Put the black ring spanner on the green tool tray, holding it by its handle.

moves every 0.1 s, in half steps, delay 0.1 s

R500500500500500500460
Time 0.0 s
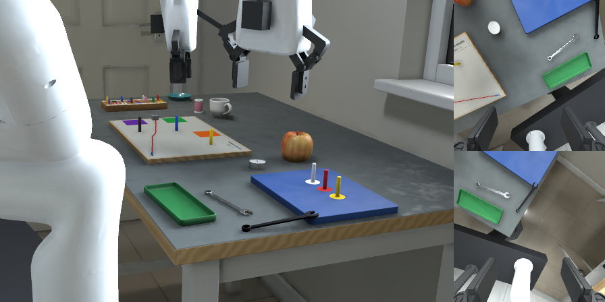C516 R513534463499600505582503443089e459485370 L476545548505600495495495400089e367476539

R503508506502504498460
R507518515503510494460
R510532527505516489460
R515542537509522485473
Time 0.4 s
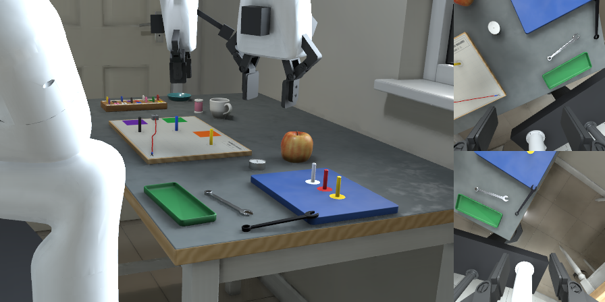C516 R514537465502600506579502439048e458485370 L476545548505600495495495400089e367476539

R518554543511528483500
R520560544512530481500
R520564546512530479500
R520564544514532479500
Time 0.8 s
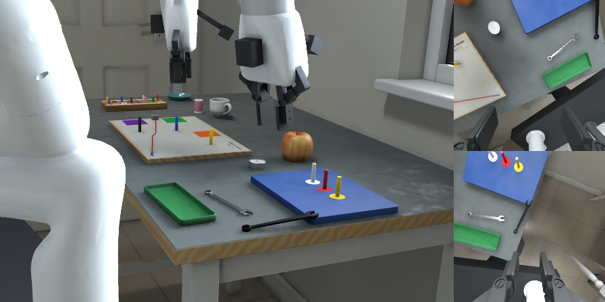C516 R518549475517598512564498424032e455482374 L476545548505600495495495400089e367476539

R520566542514532479500
R517568537514532479500
R515568533512530479500
R512562527512526481500
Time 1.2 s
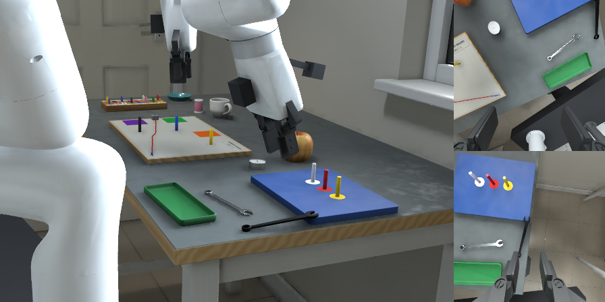C516 R522563483533593514545497411032e454479384 L476545548505600495495495400089e367476539

R512554523511524483500
R510550517509520485500
R505542514507516489500
R505532508507514491500
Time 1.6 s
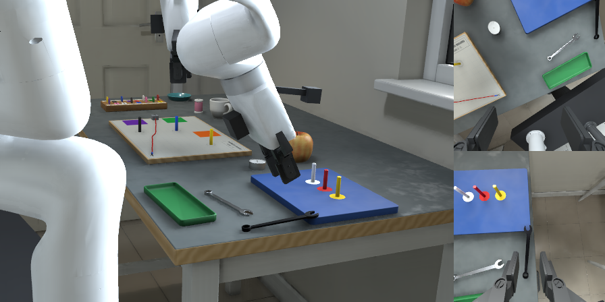C516 R523573486544589514532499405032e454477393 L476545548505600495495495400089e367476539

R503526506505510493500
R500520504
R500512502
hold
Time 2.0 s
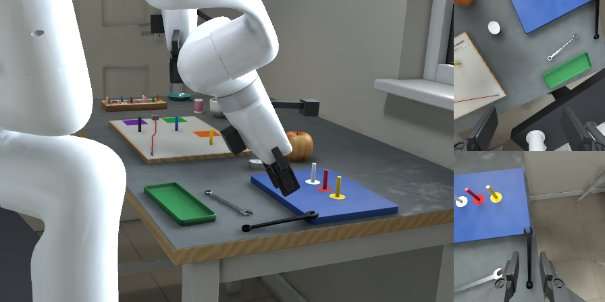C516 R524577487547587514527500404032e454476397 L476545548505600495495495400089e367476539

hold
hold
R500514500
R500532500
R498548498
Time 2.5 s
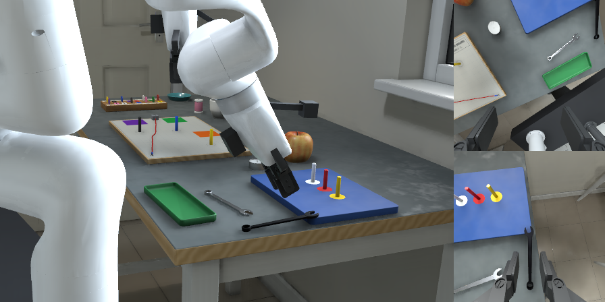C516 R524577488547587514528501404032e454476397 L476545548505600495495495400089e367476539

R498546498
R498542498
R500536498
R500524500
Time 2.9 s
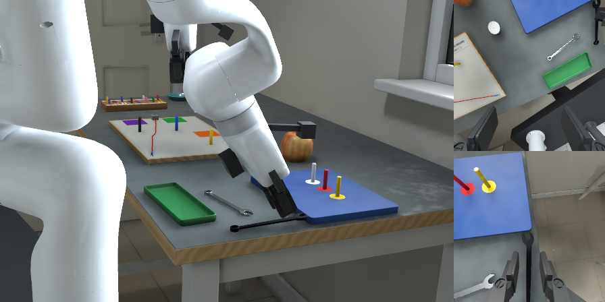C516 R523587487547587514527500404032e458476404 L476545548505600495495495400089e367476539

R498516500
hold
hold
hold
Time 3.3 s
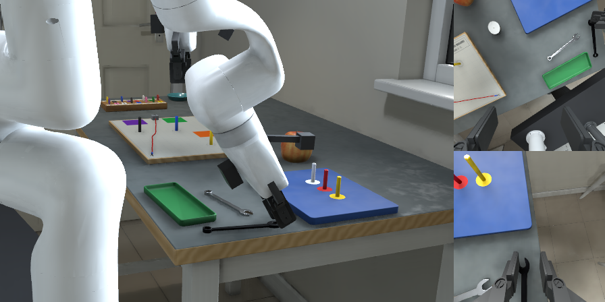C516 R523591487547587514527500404032e459476407 L476545548505600495495495400089e367476539

R500486500
R500470500
R500458500
R500458500
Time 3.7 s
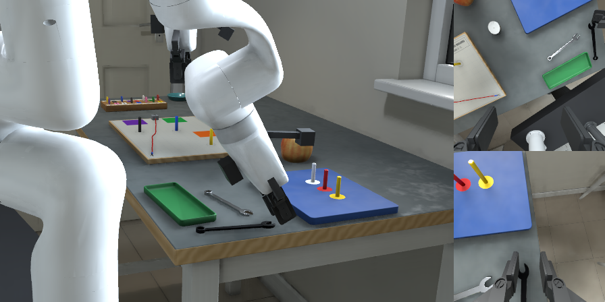C516 R523588487547587514528500404032e458476404 L476545548505600495495495400089e367476539

R500460500
R500466502e496502474
R502478500
R502486500
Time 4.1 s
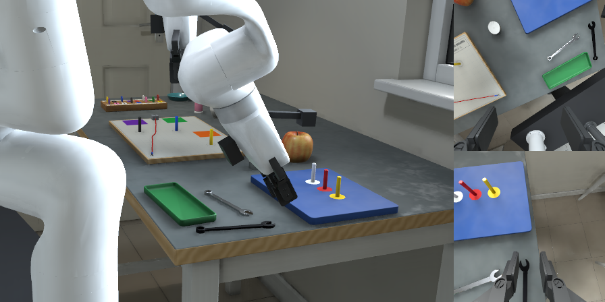C516 R523579487547587514528500404032e455476397 L476545548505600495495495400089e367476539

R500494500
hold
hold
R484508497
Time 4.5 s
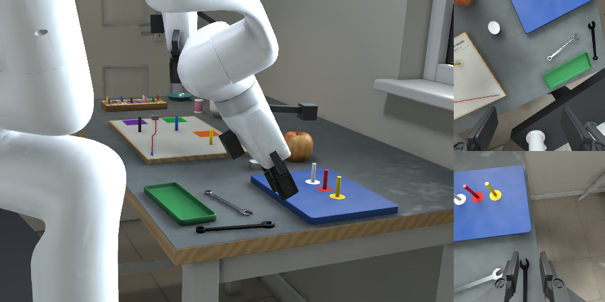C516 R523578487547587514527501404032e455476397 L476545548505600495495495400089e367476539

R463518495498498502500
R443528493497498506500
R437530492499500506500
R437536490499500506500
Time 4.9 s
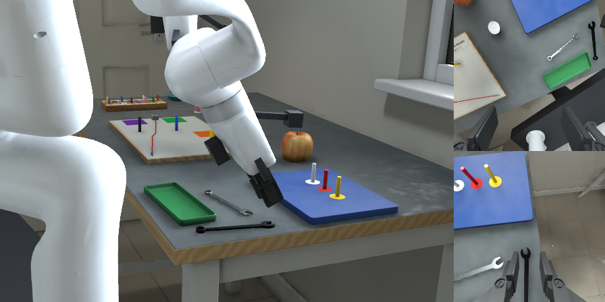C516 R515582486545588513528500404032e454477396 L476545548505600495495495400089e367476539

R447538493499500506500
R461536495
R474534496
R488526497
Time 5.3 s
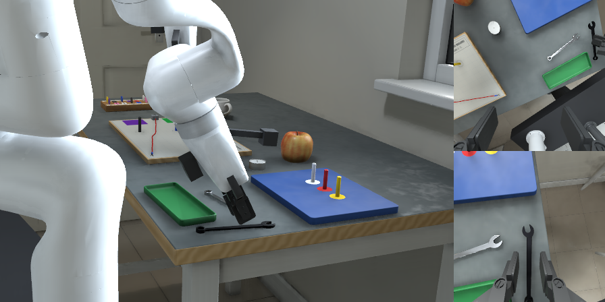C516 R505589484542590512528500404032e453477396 L476545548505600495495495400089e367476539

R496520498500500502500
R500510500
hold
hold
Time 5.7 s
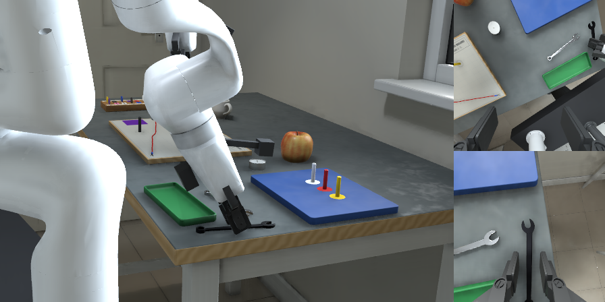C516 R504593484542590512528500404032e454476399 L476545548505600495495495400089e367476539

R500500500
hold
R500500500500500500468
hold
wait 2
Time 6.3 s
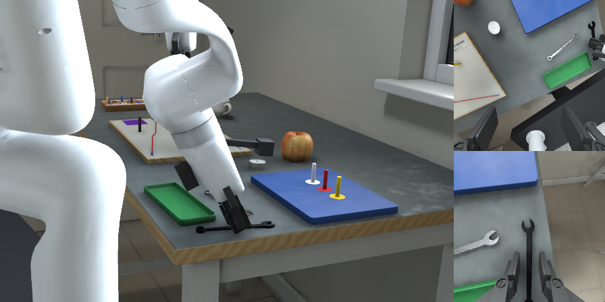C516 R504593484541590512528500404023e454476399 L476545548505600495495495400089e367476539

hold
hold
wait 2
R500488500
R500476500500496500500
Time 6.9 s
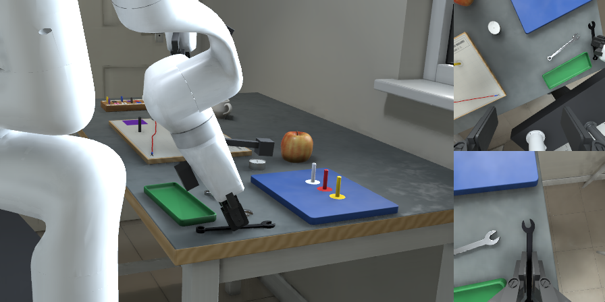C516 R504592484541590512528500404007e454476398 L476545548505600495495495400089e367476539

R500470502500488500500
R498476502500478500500
R494474505500468500500
R493472509500464500500
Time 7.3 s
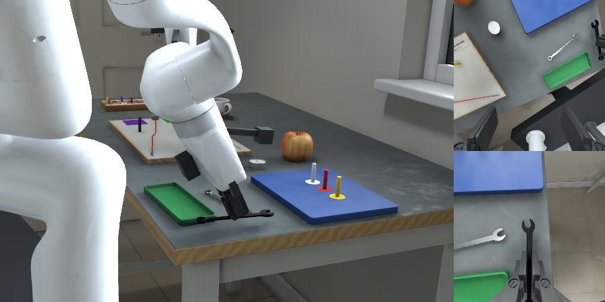C516 R504586485539590518541500409007e452477391 L476545548505600495495495400089e367476539

R489474513500462500500
R485478515500460500500
R482484520500460500500
R480490522500460500500
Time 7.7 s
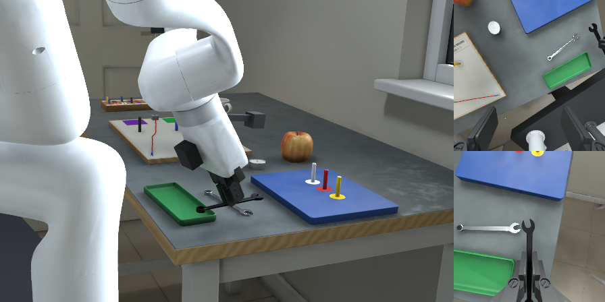C516 R501582487534590527562500422007e453478386 L476545548505600495495495400089e367476539

R478494522500462500500
R478496522502462502500
R476498522502460502500
R476500522500460500500
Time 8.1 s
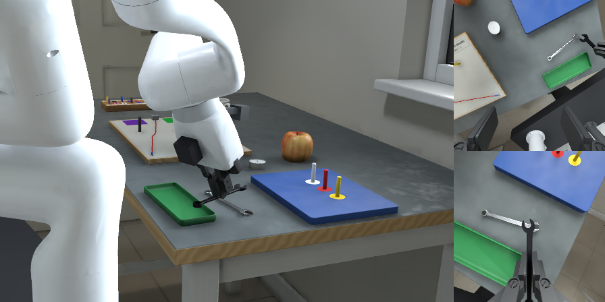C516 R496581492524590536583500445007e458479384 L476545548505600495495495400089e367476539

R476500522500460500500e536502499
R478500524500460500500e540502500
R478500522502460500500
R476500522502460500500
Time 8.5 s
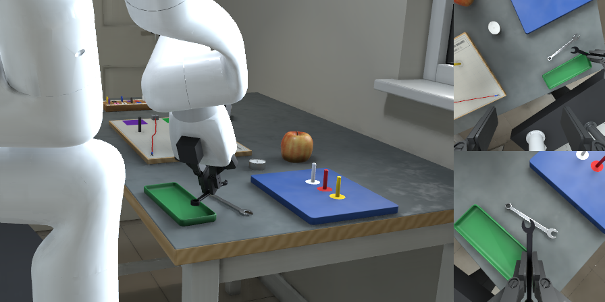C516 R491581497513590541595500470007e465479384 L476545548505600495495495400089e367476539

R476500522500462500500
R478500524500462502500
R476500522500460502500
R478500520500460500500
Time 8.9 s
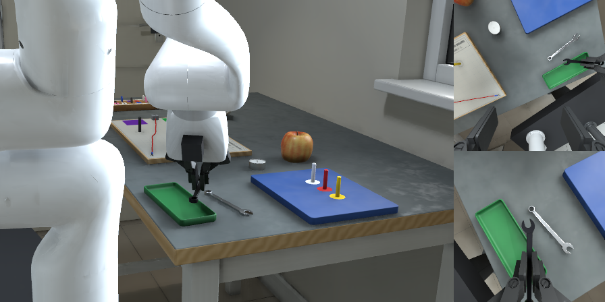C516 R487581501503590543600500494007e471480385 L476545548505600495495495400089e367476539

R476500522500460500500
R476504520500462500500
R480502520502464500500
R479502516502468500500
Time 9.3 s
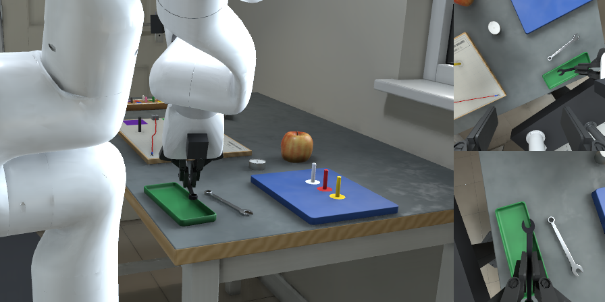C516 R482582505491590542598500521007e478481388 L476545548505600495495495400089e367476539

R483502516500472500500
R485504513500476500500
R491502511500480500500
R491504507500486500500
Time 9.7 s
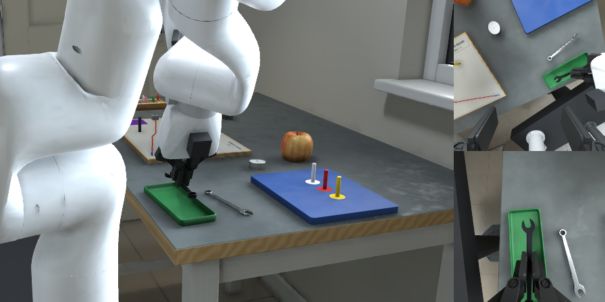C516 R479583508482590539591500541007e485483392 L476545548505600495495495400089e367476539

R493502507500492500500
R492506505500494500500
hold
hold
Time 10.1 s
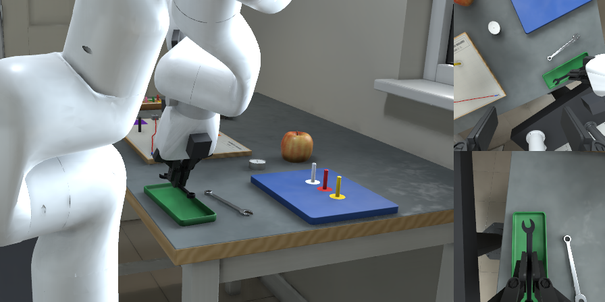C516 R478583509480590538589500546007e486483394 L476545548505600495495495400089e367476539

hold
hold
R500514500
R500526500
R500534498
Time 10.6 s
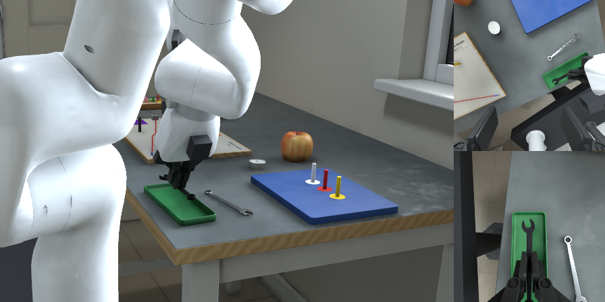C516 R477585509480590538589500546007e486483394 L476545548505600495495495400089e367476539

R500532500
R500526500
R500516500
hold
